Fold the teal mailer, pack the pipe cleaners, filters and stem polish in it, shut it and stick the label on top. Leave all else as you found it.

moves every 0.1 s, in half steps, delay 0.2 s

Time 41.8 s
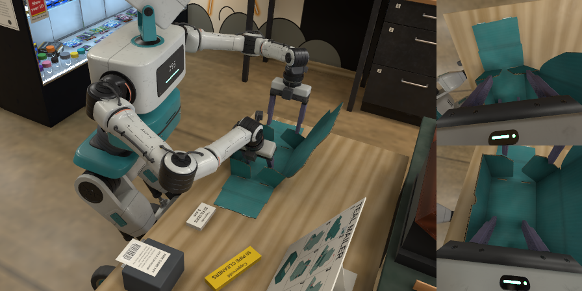C537 R545733536523586546589500455072e482669447 L565715567496600492590501457096e539666637

R491452486489478499500 L491532504503500506500
R485408481483454493460 L488526505
R476400469479442493460 L488528505503500506500
R466410459478438495462
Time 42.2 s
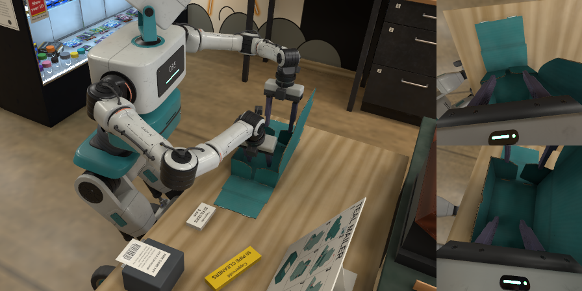C537 R544726534519588544594497466049e482666447 L562717568499600491591497458077e536668643

R455438437476436494500
R445468416476434494500
R439488403478436495500
R439500399478438495500e451482460
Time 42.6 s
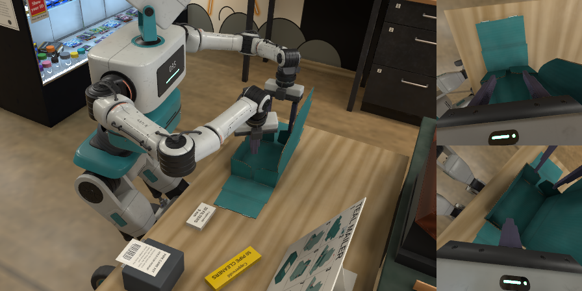C537 R535709522507594534598488513000e482654445 L562717568498600491591498458077e536668642

R447518396476438494500e448488461
R456534397476436494500
R467548398477436497500
R477558404478440495500
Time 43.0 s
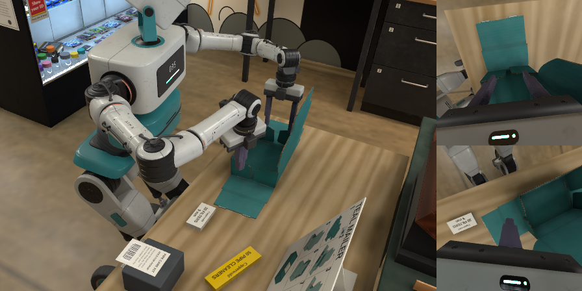C537 R523711500500598519581489558000e471651436 L562717568498600491591498458077e536668642

R484566416480448496500
R489568433484458496500
R492560459490474497500
R497546485
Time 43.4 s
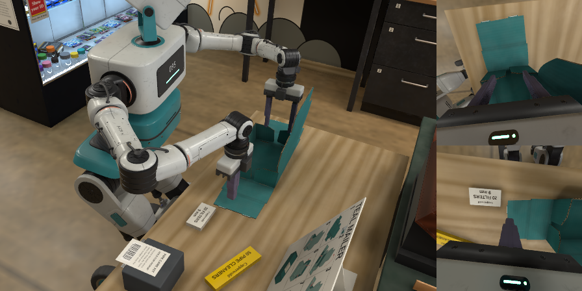C537 R518724481499600503549498587000e462655430 L562717568498600491591498458077e536668642

R501530498
R503516499
R502508501
hold
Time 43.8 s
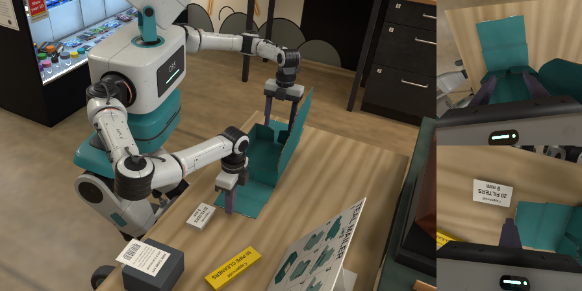C537 R517732477500600500542499591000e459658429 L562717568498600491591498458077e536668642

R500500500
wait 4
R502500501
hold
hold
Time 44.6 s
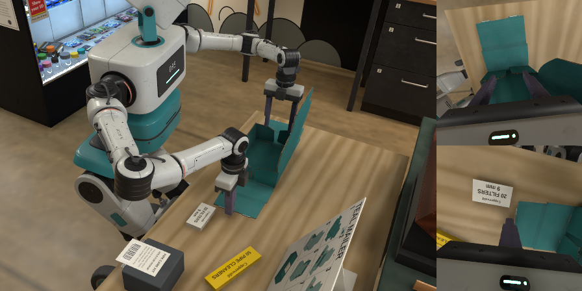C537 R517733477500600500542500591000e459659429 L562717568498600491591498458077e536668642

R503510499 L491526504503500504496
R504518500500498500500 L490526506
R503514506
R505506512
R506504515
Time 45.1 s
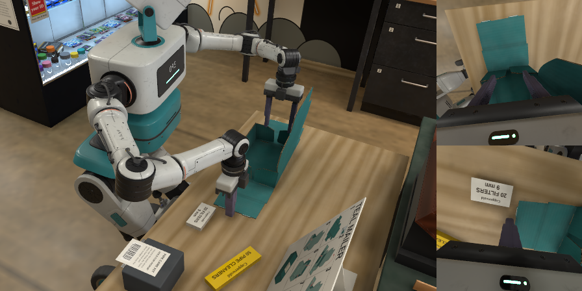C537 R517735477500600500542500591000e459660429 L562717568497600491591499458077e536668642

R505502512
R503496506
R503488506
R504480509508500498500
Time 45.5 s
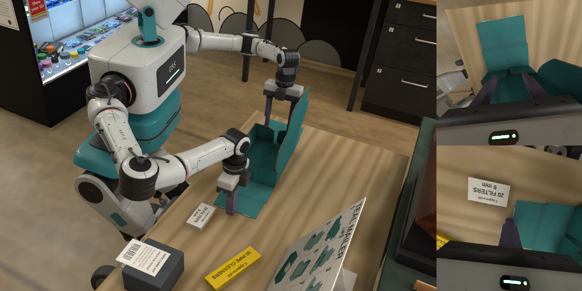C537 R518735478500600500542500591000e461660430 L561717569497600491591499458072e536668642

R506478510515500492500
R507474513521498491500
R508472515524498490500
R511470522521500491500e473492490
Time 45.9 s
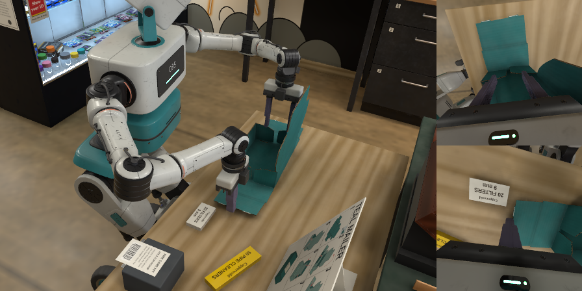C537 R518731479503600506542493591000e459659429 L561717569497600491591499458072e536668642

R513470527521500491500e480490491
R513478530521500491500
R514488528524500490520
R515494531525500488500
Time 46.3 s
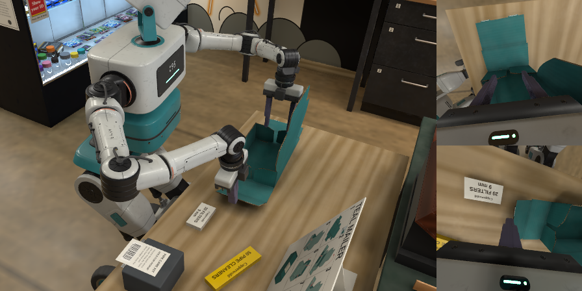C537 R519725482508598519540480589000e452657426 L561717569498600491591499458071e536668643

R516500534525500488538
R515488535520502484500
R516474538514506478533
R517468541508510477500
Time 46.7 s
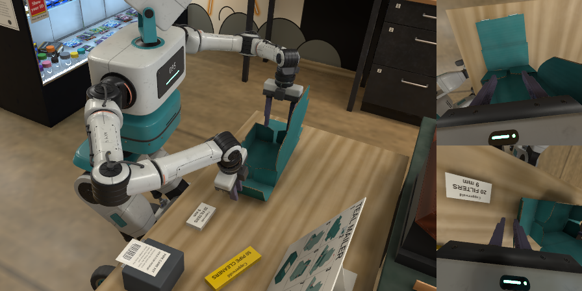C537 R522723488517592536538460584034e447659425 L561717569497600491591499458072e536669643

R517470544502512479506
R520476547497510480500
R519484549493510480500
R519494549492512482500
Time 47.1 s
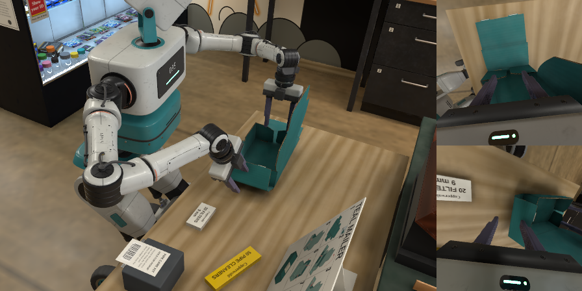C537 R526716497536585537536450579061e443659424 L561717569498600491591499458072e536669643

R519502549492510485500
R521508550495506488500
R522510553496504491496
R523510551495502497500
